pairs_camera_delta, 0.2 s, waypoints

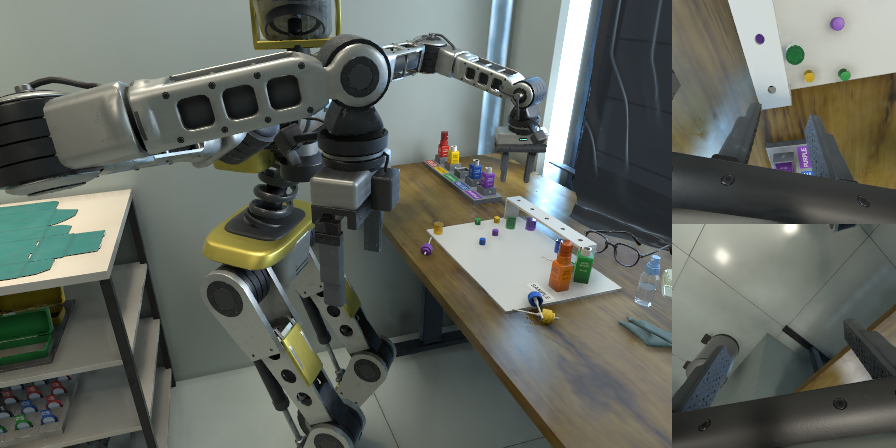R 21 46 546, 3 90 44, 38 -42 82, 110. L 441 -116 1209, 4 86 51, -99 -4 15, 44. Base. Camera 569, -3 -90 -44

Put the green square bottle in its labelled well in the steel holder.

R: position x=+0 y=+0 z=+0 | L: position x=+11 y=+31 z=-55 rotation rx=-1.2 ry=+3.0 rz=+1.5 | base forward=+0 left=+0 turn_left=+0.0
